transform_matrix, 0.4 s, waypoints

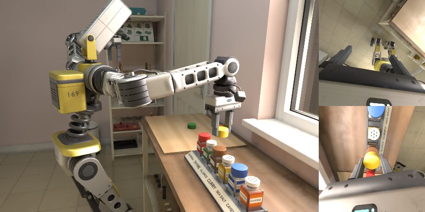R 255 -590 174, 0 1 -100, -100 10 0, 43. L 280 259 360, 0 0 -100, 0 -100 0, 110. Base. Camera -340 -1083 452, 56 79 -25, 82 -58 0
right matrix: -0.097 -0.995 0.004 0.255 -0.995 0.097 0.006 -0.590 -0.006 -0.003 -1.000 0.174; gripper: 0.043
left matrix: 1.000 0.001 0.001 0.280 0.001 -1.000 -0.001 0.259 0.001 0.001 -1.000 0.360; gripper: 0.110
base: 0.000 0.000 0.000

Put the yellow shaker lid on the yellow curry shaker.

right matrix: 0.120 -0.993 -0.002 0.230 -0.993 -0.120 -0.003 -0.644 0.003 0.002 -1.000 0.141; gripper: 0.033
